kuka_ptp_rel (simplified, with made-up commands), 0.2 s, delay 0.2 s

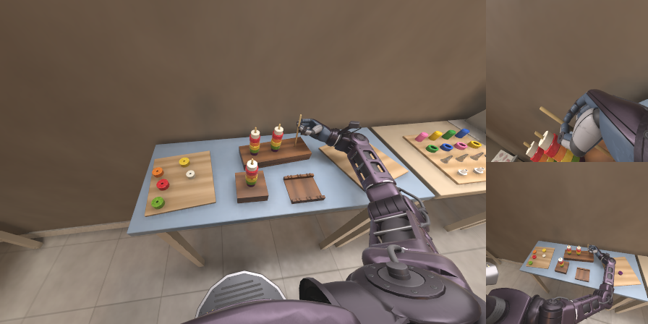R joints 31 50 -15 61 143 -64 4, 551 -306 992, 3 100 9, 100 -3 -3, 0, tips 15 32 91, 16 45 92, 5 38 52, -9 36 47, -18 35 42. Torso joints 634. Base. Camera 127 -19 1351, 64 -13 -76, -20 -98 0

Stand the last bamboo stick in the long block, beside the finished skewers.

PTP_REL {A1 0.12, A2 -1.09, A3 0.49, A4 -2.42, A5 0.32, A6 -1.65, A7 -1.78}
